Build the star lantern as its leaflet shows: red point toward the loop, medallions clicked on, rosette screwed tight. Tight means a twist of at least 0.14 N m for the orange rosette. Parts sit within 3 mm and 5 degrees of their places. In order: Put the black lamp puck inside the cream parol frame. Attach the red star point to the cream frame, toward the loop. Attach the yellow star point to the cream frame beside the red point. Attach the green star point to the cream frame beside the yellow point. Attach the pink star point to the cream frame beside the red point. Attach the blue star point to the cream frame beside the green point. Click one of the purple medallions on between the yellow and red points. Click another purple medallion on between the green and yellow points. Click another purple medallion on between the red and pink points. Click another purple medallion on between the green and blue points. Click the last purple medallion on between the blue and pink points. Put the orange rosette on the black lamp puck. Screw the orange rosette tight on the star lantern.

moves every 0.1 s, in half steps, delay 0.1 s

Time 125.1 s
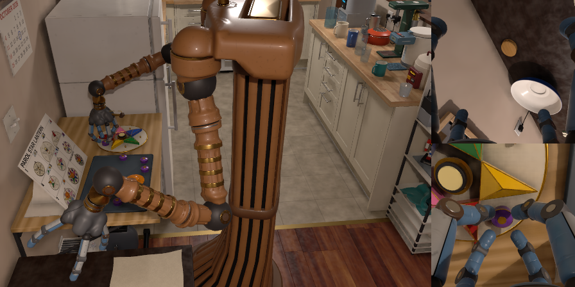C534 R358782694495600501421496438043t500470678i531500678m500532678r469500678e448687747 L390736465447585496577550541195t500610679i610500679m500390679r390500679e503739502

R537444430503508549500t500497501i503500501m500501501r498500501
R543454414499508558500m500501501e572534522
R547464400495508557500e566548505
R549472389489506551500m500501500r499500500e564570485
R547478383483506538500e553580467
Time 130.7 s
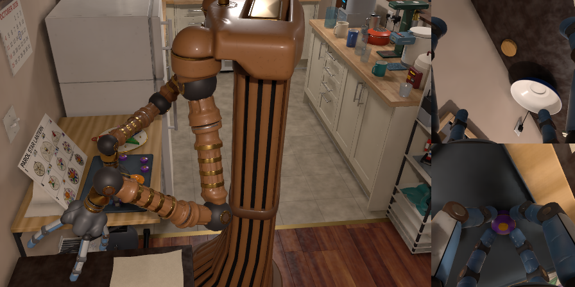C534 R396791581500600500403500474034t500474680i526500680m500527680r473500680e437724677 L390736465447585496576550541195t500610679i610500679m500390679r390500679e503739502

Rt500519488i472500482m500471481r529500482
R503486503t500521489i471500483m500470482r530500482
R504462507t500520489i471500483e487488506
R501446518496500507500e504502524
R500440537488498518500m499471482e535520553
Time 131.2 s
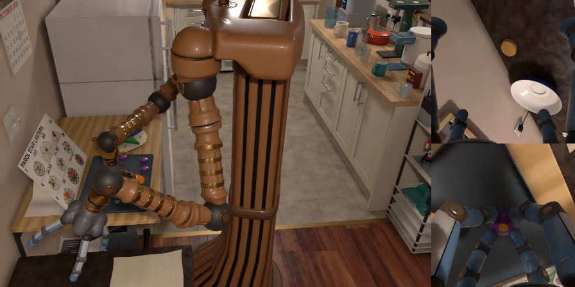C534 R396784582498600499403497474031t500475678i525500677m500526678r474500678e437724679 L390736464447585496577550541195t500610679i610500679m500390679r390500679e503739502

R504442551482498526500e552524575
R502452553483498528500e543508588
R502468553485500529500e528490594
R500476554485500529500e519474600
R501480556487498528500e520468602
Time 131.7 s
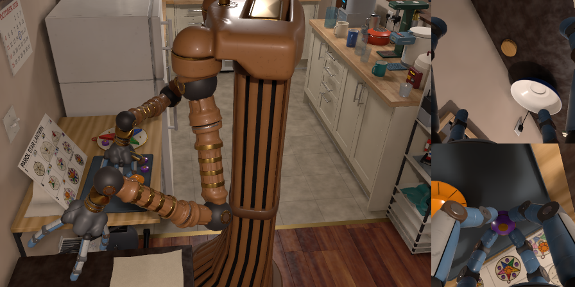C534 R395773594474595484408471475031t500475678i525500677m500526678r474500678e447726699 L390736465447585496576550541195t500610679i610500679m500390679r390500679e503739502

R500480568489498528500e534470603
R500480583491500529500e553472602
R499480596497502528500e558466600
R495480611506502521500e549454596
R490484623512502515500e539444591
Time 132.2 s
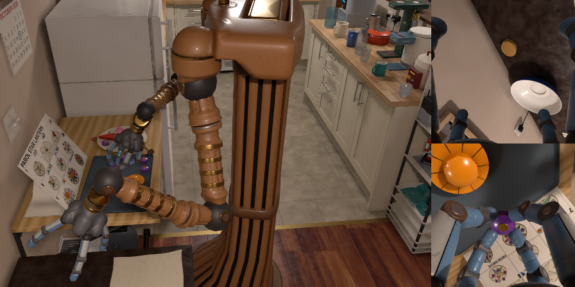C534 R393767616450584478419446478031t500475678i525499677m500526678r474500678e459717727 L390736465447585496576550541195t500610679i610500679m500390679r390500679e503739502

R486490630517502508500e533440584
R486494630519504503500e529438575
R486498630519504503500i471502483e529436567
R485502628520504499500e525434562
R487510628520502490500e514430552
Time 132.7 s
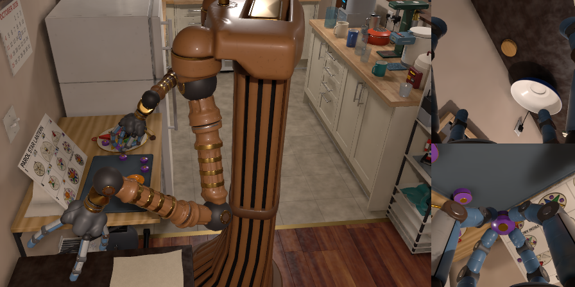C534 R389766655444583495422445470031t500475678i525500677m500526678r474500678e471697753 L390736465447585496576550541195t500610679i610500679m500390679r390500679e503739502

R484514623519502478500e507438542
R481520611515502463500e504468522
R481524596507500450500e489484505
R482528578501498444500e472502489
R484532556497498443500e451502478
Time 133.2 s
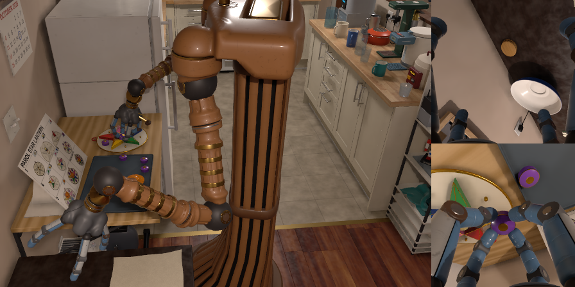C534 R386772683472596504410475465031t500475678i525500677m500526678r474500678e472688759 L390736465447585496576550541195t500610679i610500679m500390679r390500679e503739502

R490534532494498456500
R494530516495498474500
R501518504499500488500
R502504499
hold
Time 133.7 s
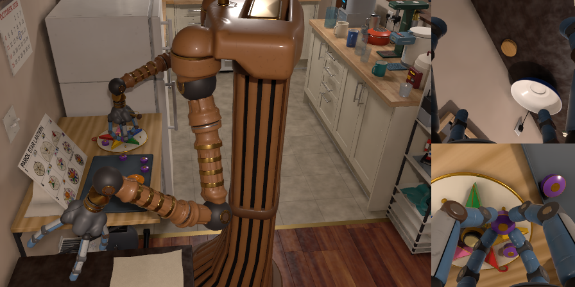C534 R384779689500600500407500464031t500475678i525500677m500526678r474500678e463689755 L390736465447585496576550541195t500610679i610500679m500390679r390500679e503739502

hold
hold
hold
R502500499
R502500499
R502500499t500520488i472501483m498471482r529499482
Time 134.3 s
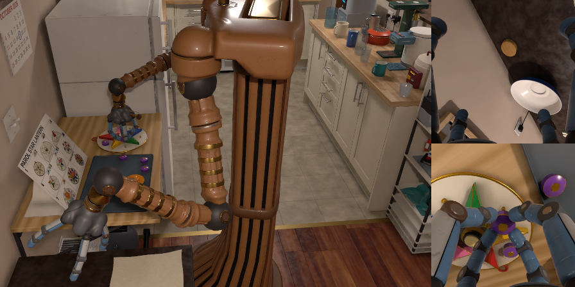C534 R384780689500600500406500465031t500475678i525500677m500526678r474500678e463689755 L390736465447585496576550541195t500610679i610500679m500390679r390500679e503739502

hold
hold
R502512499
R502524499
R502530499
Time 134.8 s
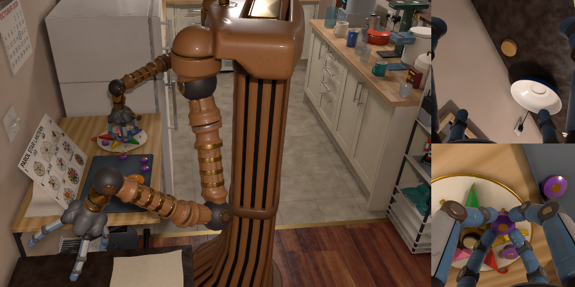C534 R384782689500600500406500465031t500475677i525500677m500526678r474499678e463690754 L390736465447585496576550541195t500610679i610500679m500390679r390500679e503739502

R502528499
R502522499
R502518501
R502514501
R502510499
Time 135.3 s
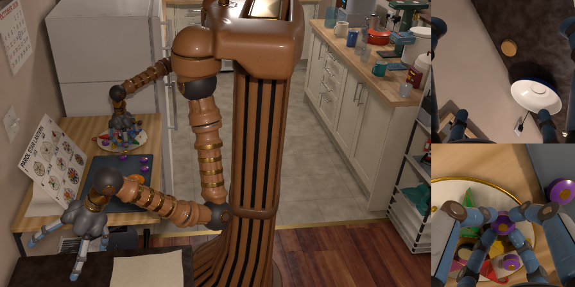C534 R384789689500600500406500465031t500475677i525500677m500526678r474499678e463693752 L390736465447585496577550541195t500610679i610500679m500390679r390500679e503739502

R502510499
R502510499
R502508499
R502508499
hold
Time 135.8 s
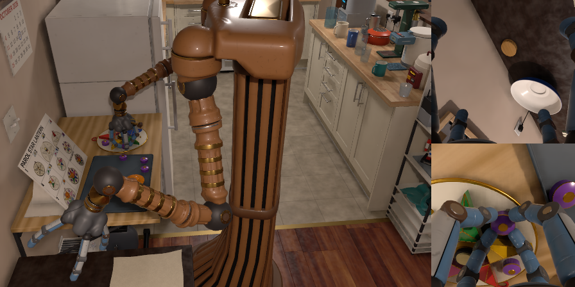C534 R384791689500600500406500465031t500475677i525500677m500526677r474499677e463694752 L390736465447585496576550541195t500610679i610500679m500390679r390500679e503739502

hold
Rt500510495i485500493m499485492r516500492
R502504501t500501500i499500500m500499500r501500500
R502502501t500499500i501500500m500501500r499500500
R502500499t500499500i501500500m500501500r499500500
R502500499t500498499i502500499m500502499r499500499
R502494499t500498500i502500500m500502500r498500500
R504474499500498500500t500497500i504500500m500504500r497500500e494484508
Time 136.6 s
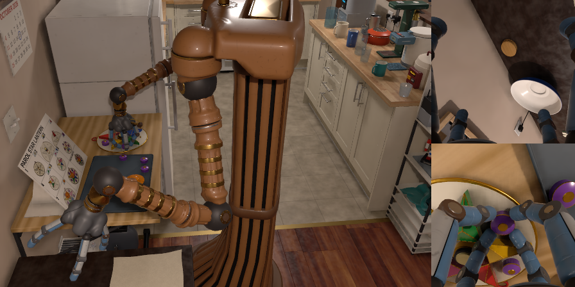C534 R384790689500600500406500465037t500472678i527500677m500528677r472499678e463694752 L390736465447585496577550541195t500610679i610500679m500390679r390500679e503739502

R507452496501496504500i503500500m500502500r497500500e498474515
R522438483504492522500t500497500i503500500m500502500e528478528
R542432466507486540500i503500501m500502501r498501501
R565440443507480540500t500497501m500502501r498501501
R581454426507476531500i502500501m500502501
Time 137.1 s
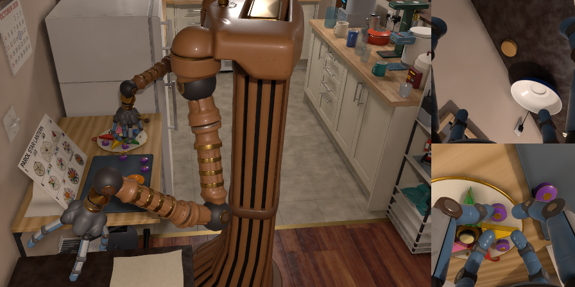C534 R390776683480598503411484457044t500468678i532500678m500532678r468500678e470690757 L390736465447585496577550541195t500610679i610500679m500390679r390500679e503739502

R587480416504472514500
R584502413501470496500r499500500
R567522426501472473500m500501500
R549534445502476456500
R526538466502482460500
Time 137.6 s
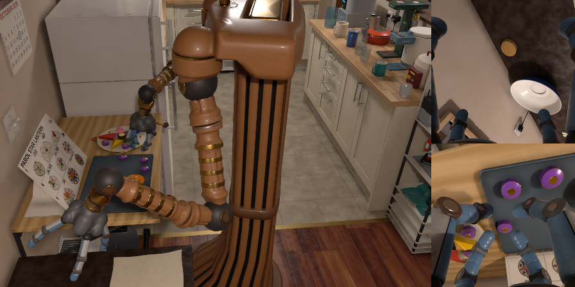C534 R411776661487599500426490434047t500467679i533500678m500533679r466500679e465692754 L390736465447585496576550541195t500610679i610500679m500390679r390500679e503739501

R512534484501488473500
R507520496500494485500
hold
R502500501
hold
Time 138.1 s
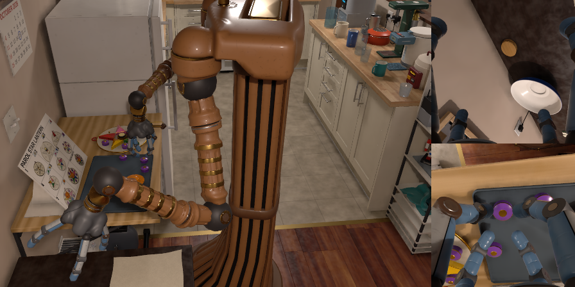C534 R413781659500600500429500430048t500467679i533500678m500533679r466500679e459693750 L390736465447585496576550541195t500610679i610500679m500390679r390500679e503739502

hold
R500510500
R502520501e496502495
R502528501
R502532501500500500500
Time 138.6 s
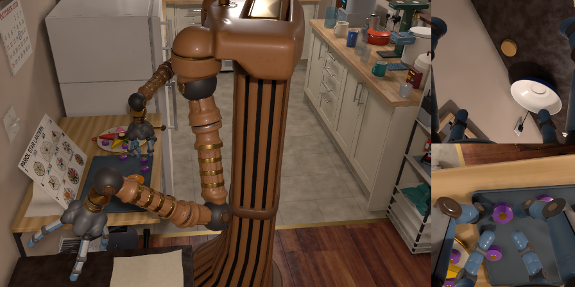C534 R413784659500600500429500430048t500467679i533500678m500533679r466500679e459694750 L390736465447585496577550541195t500610679i610500679m500390679r390500679e503739502

R502530501
R502522499
R502516499
R502508501
R502502501
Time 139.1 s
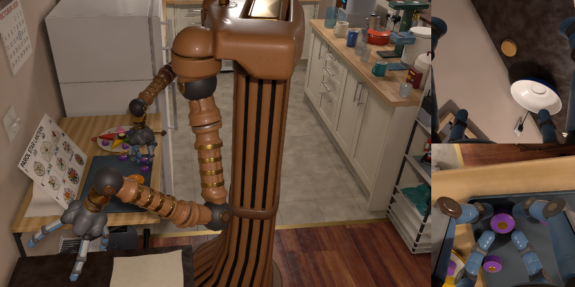C534 R413791658500600500429500430048t500467679i533500678m500533679r466500679e460696748 L390736465447585496576550541195t500610679i610500679m500390679r390500679e503739502

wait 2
Rt500505500i495500500m500495500r505500500
Rt500511500i490500500m500490500r511500500
Rt500511500i489500500m500489500r511500500
Rt500505498i492500497m500492497r509500497
Rt500512492i482500489m500481489r518500489
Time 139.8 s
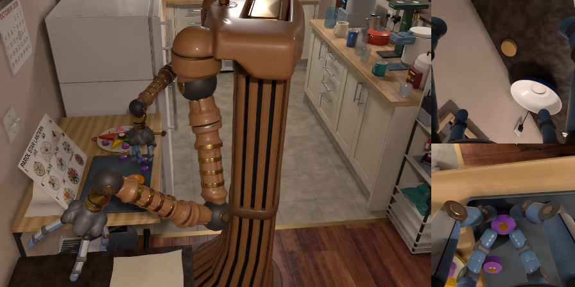C534 R413791659500600500429500430035t500474680i527500679m500528680r473500680e460696748 L390736465447585496576550541195t500610679i610500679m500390679r390500679e503739502

Rt500519487i471500481m500471481r529500481
R502488501t500520488i471501482m500471482r529500482
R501464504i471501482m500471482r529500482
R493440512505498509500t500520489
R479426529511496526500
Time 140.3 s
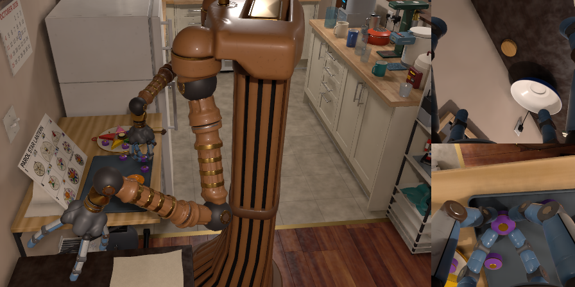C534 R413786659499600500429500429031t500475677i525499677m500526678r475500678e460693750 L390736465447585496576550541195t500610679i610500679m500390679r390500679e503739502

R467428544521494540500
R458442557530494548500
R446456567534496549500
R434466578534496542500
R422474588533496528500e473452507
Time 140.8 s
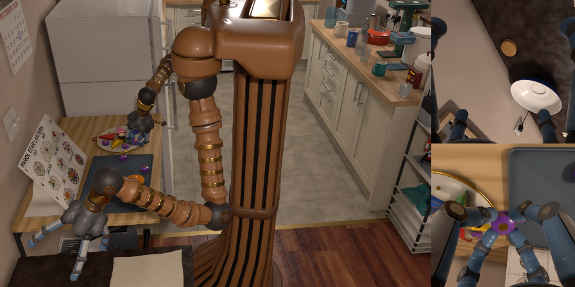C534 R402771672466592520434491425031t500475677i525499677m500526678r475500678e458685755 L390736465447585496576550541195t500610679i610500679m500390679r390500679e503739502

R416482594526498513500e474444511
R412490597522498504500e480448512
R415496598518498499500e484452511
R415502598511496495500e486452508
R414510596502496485500
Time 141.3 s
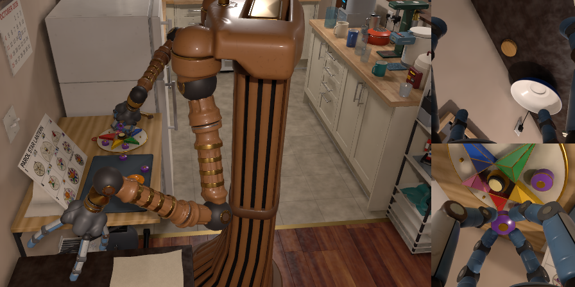C534 R378767698454580539437502422031t500475677i525499677m500526678r475500678e453671758 L390736465447585496576550541195t500610679i610500679m500390679r390500679e503739502

R425516589491496474500e503472510
R437518573475496463500e521510509
R450520559464496458500e523542500
R460524544460496459500e508556485
R472526533461494463500e482544474
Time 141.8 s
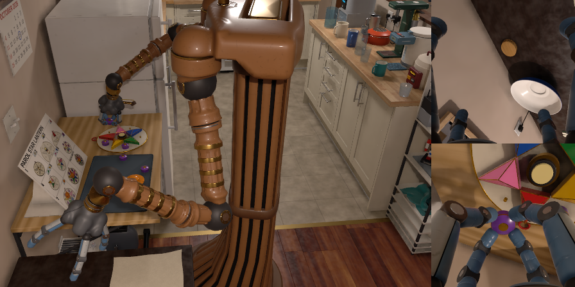C534 R359772720478594525442507419031t500475677i525500677m500526678r475500678e455669760 L390736465447585496576550541195t500610679i610500679m500390679r390500679e503739502

R482530519469494471500
R491528511479496483500
R499518502490498492500
hold
Rm498471482r529499483
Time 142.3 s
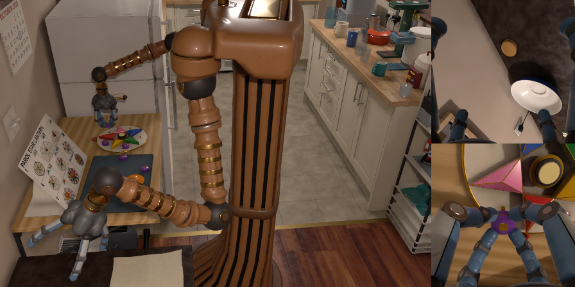C534 R355780724500600499446500416031t500475677i525500677m500526678r475500678e450677754 L390736465447585496577550541195t500610679i610500679m500390679r390500679e503739502

hold
R502502499
R502512501
R503524503
R502528501
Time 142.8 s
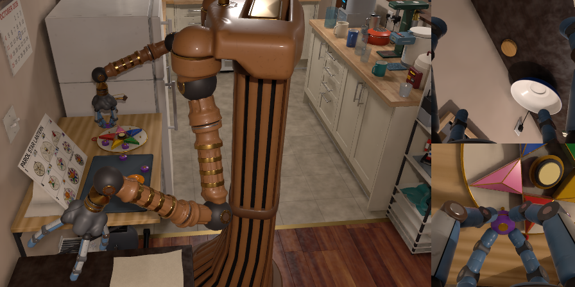C534 R355781725500600500446500416031t500475678i525500677m500526678r475500678e450677754 L390736465447585496576550541195t500610679i610500679m500390679r390500679e503739502

R502528501
R502522501
R502518499
R502514499
R502510499
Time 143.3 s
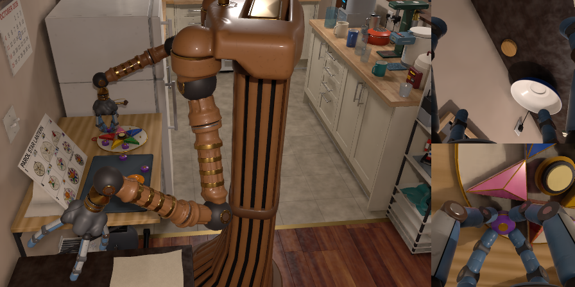C534 R355788725500600500446500416031t500475678i525500677m500526678r475500678e450681752 L390736465447585496576550541195t500610679i610500679m500390679r390500679e503739502

R502508499
R502510499e490500494
R502510501
R501508502
R501508502
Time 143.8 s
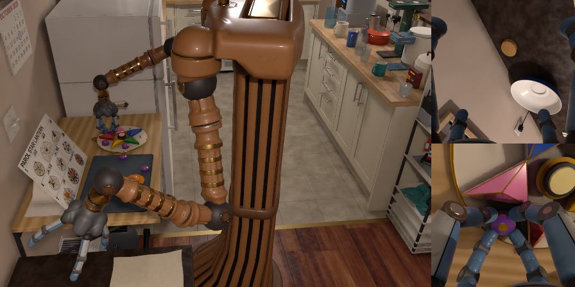C534 R356791725500600500446500416031t500475677i525500677m500526677r475500678e449682751 L390736465447585496576550541195t500610679i610500679m500390679r390500679e503739502

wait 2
R501506502t500510495i485500493m500485493r515500493
R501504502t500501500i499500500m500499500r501500500
R501502502t500499500i501500500m500501500r499500500
R502500501t500498500i501500500m500501500r498500500
R502500499t500498499i501500499m499501499r498500499
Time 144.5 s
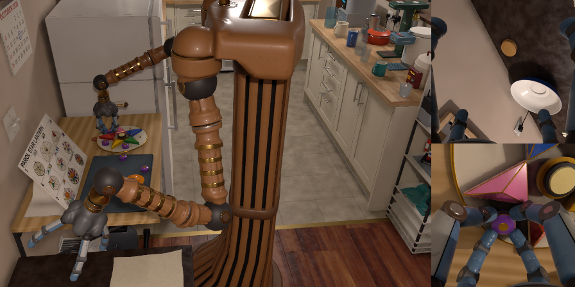C534 R355790725500600500446500416034t500474678i527500678m500527678r473500678e449682751 L390736465447585496576550541195t500610679i610500679m500390679r390500679e503739502

R502494499t500498500i502500500m500502500r498500500
R504474499t500496500i503500500m499503500r496500500
R507452494501500502500t500497500i503500500m500503500r497500500
R518442481506502513500t500497500r497500500
R529442469509504526500t500498501i502500501m500502501r498500501
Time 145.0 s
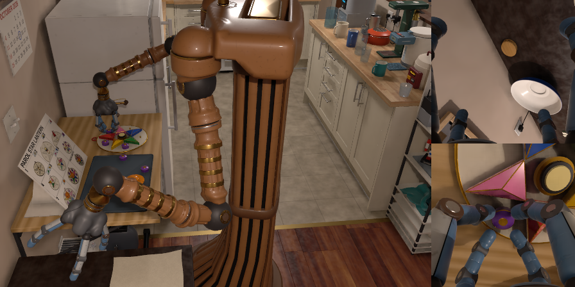C534 R356785724499600500446500416042t500469678i530500678m499530678r470500678e451680753 L390736465447585496577550541195t500610679i610500679m500390679r390500679e503739502

R537448461512504536500t500498501i502500501m500502501r498500501e570488543
R543458451514504542500i502500501r498500501e570494537
R546466442513504546500m500501500e560488531
R554472431509502547500e548486524
R562478423504502545500i501500500e558520513
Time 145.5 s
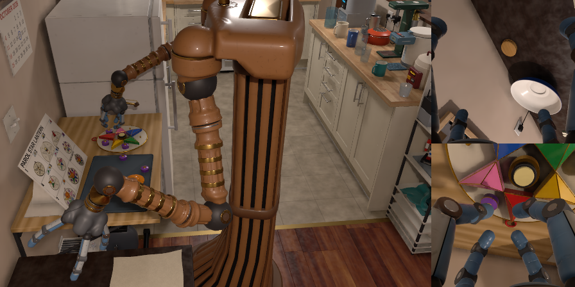C534 R364772713466593513444491418046t500467679i533500679m499533679r467500679e469676763 L390736465447585496576550541195t500610679i610500679m500390679r390500679e503739502

R569480411497502534500
R574480401492502523500m501501500
R575484396488502509500
R575492396485500500500
R573498397484500494500
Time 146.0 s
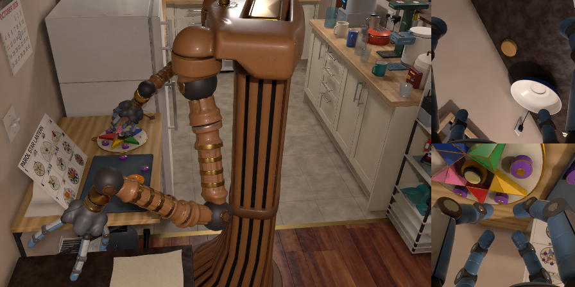C534 R383766686442581510447472420047t500467679i534500679m500534679r467500679e484690762 L390736465447585496576550541195t500610679i610500679m500390679r390500679e503739502

R573504397483500492500
R573508397482500488500e493548467
R573514397483502482500e481548462
R565520403487504468500e457552448
R556528410491504453500
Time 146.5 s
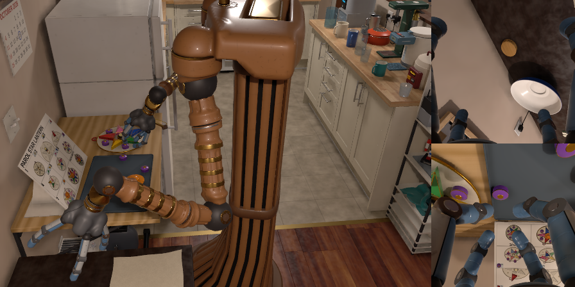C534 R401767660450586498443465425048t500467679i534500679m500534679r467500679e483701754 L390736465447585496576550541195t500610679i610500679m500390679r390500679e503739502

R543534424497504445500
R532540442505504443500
R520540461508504452500
R513540478506504467500
R506528492504502484500
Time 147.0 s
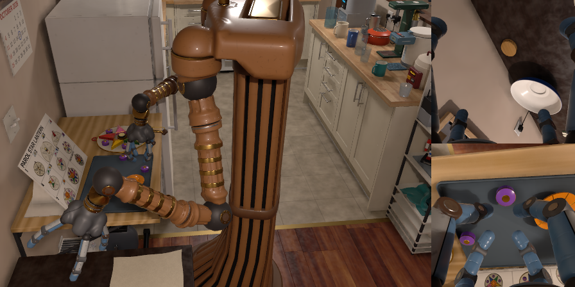C534 R413777641493600499430494429048t500467679i534500679m500534679r467500679e465714735 L389736465447585496577550541195t500610679i610500679m500390679r390500679e503739502

R504510501501500496500
hold
hold
R502508501
R504518501
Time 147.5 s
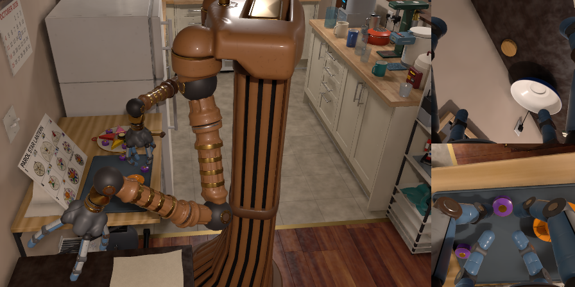C534 R414781640500600500429500429048t500467679i534500679m500534679r467500679e463716732 L390736465447585496576550541195t500610679i610500679m500390679r390500679e503739502

R505528503
R505534503
R504530501
R502522501
R501510502
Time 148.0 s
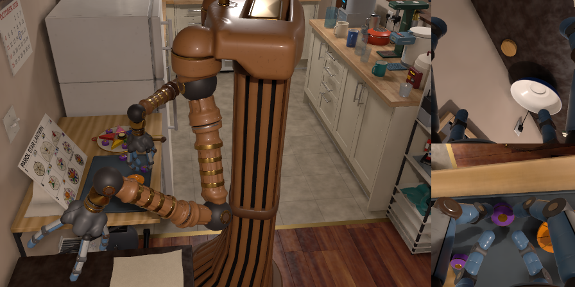C534 R415789640500600500429500429048t500467679i534500679m500534679r467500679e465717731 L390736465447585496576550541195t500610679i610500679m500390679r390500679e503739502

R500504500
R498502501
hold
R501500502
R501502502
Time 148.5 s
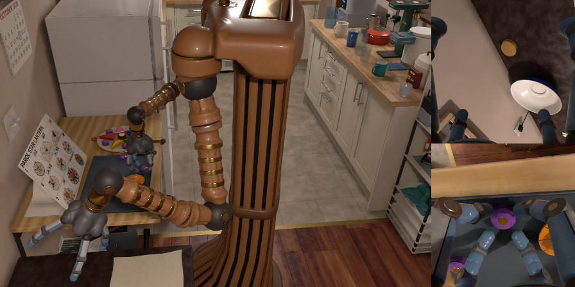C534 R414791640500600500429500429048t500467679i534500679m500534679r467500679e464718731 L390736465447585496577550541195t500610679i610500679m500390679r390500679e503739502

hold
hold
R496500501
R492500502
R492500502
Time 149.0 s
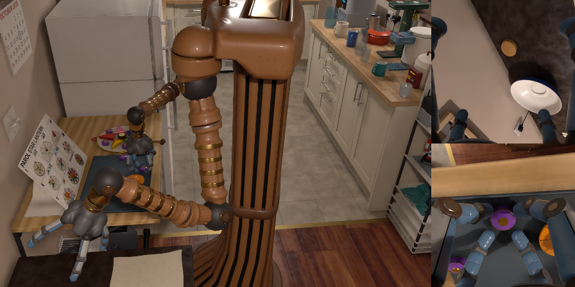C534 R413791640500600500429500429048t500467679i534500679m500534679r467500679e464718731 L390736465447585496576550541195t500610679i610500679m500390679r390500679e503739502

R496498501
R504498501
R511500501
R511500501
R509498502
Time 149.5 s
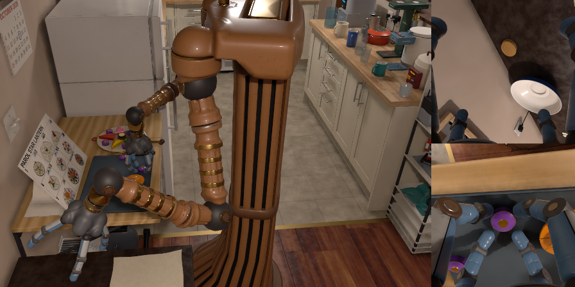C534 R413791640500600500429500429048t500467679i534500679m500534679r467500679e464718731 L390736465447585496577550541195t500610679i610500679m500390679r390500679e503739502

hold
hold
hold
Rt500505500i495500500m500495500r505500500
Rt500511500i489500500m500490500r511500500
Ri489500500m500489500r511500500
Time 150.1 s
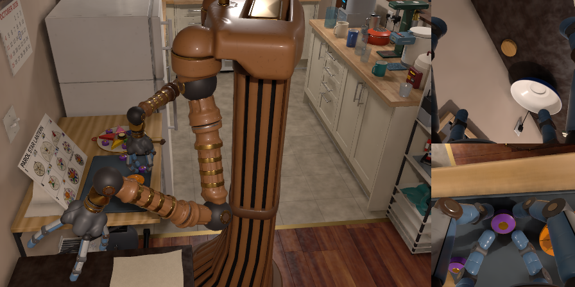C534 R414791640500600500429500429040t500471679i530500679m500530679r470500679e465718731 L390736465447585496577550541195t500610679i610500679m500390679r390500679e503739502

Rt500503499i495500498m500495498r505500498
Rt500510494i485500491m500484491r516500491
Rt500518489i474500483m500473483r527500483
R502486501t500521488i470501482m500470482r530500482
R503462503t500520488r530500482
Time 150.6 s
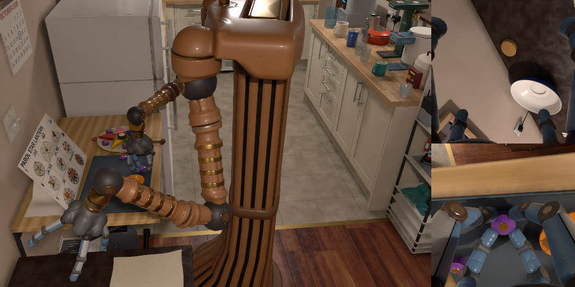C534 R414791640500600500429500429032t500475678i526499678m501526678r475500678e465718731 L390736465447585496576550541195t500610679i610500679m500390679r390500679e503739502

R500440516496506509500t500520488
R500426537493514527500i471501482
R501430558491518544500r529500482
R500444568491520550500
R497458580493522550500
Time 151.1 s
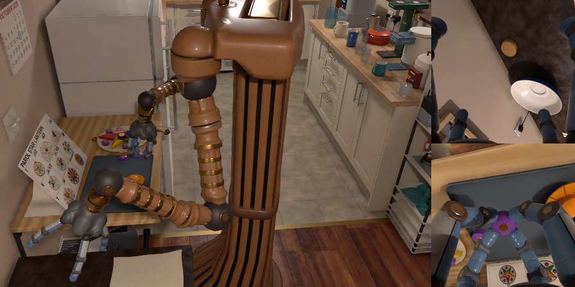C534 R412774649476597496425479437031t500476677i526500677m501526678r475500678e475713742 L390736465447585496577550541195t500610679i610500679m500390679r390500679e503739502

R489466596500524544500
R483472612503526532500
R479482622503528520500
R477492627504530507500
R475502627502532499500
